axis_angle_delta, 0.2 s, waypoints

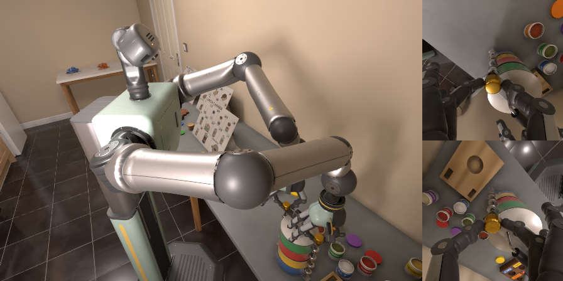R 615 -201 1025, -1 1 -100, -99 11 1, 25, tips 0 -22 145, 23 79 144, 0 21 147, -23 82 144. L 537 -78 1024, 0 -1 -100, 97 -26 1, 25, tips 0 23 145, 23 -83 143, 0 -20 146, -23 -81 144. Base. Camera 392 -649 1665, -15 82 -55, 99 13 -7

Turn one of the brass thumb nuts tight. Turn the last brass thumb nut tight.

right position: -0.1 0.0 0.0; rotation: 0.01 -0.02 1.00 26.5; gripper: 2.7; thumb: 0.0 -0.1 0.0; index: 0.0 0.0 0.0; middle: 0.0 0.1 -0.1; ring: 0.0 -0.1 0.0
left position: 0.0 0.0 0.0; rotation: 0.00 0.02 1.00 26.5; gripper: 2.6; thumb: 0.0 0.1 0.0; index: 0.0 0.0 0.0; middle: 0.0 0.1 0.0; ring: 0.0 0.1 0.0
base: 0.0 0.0 0.0
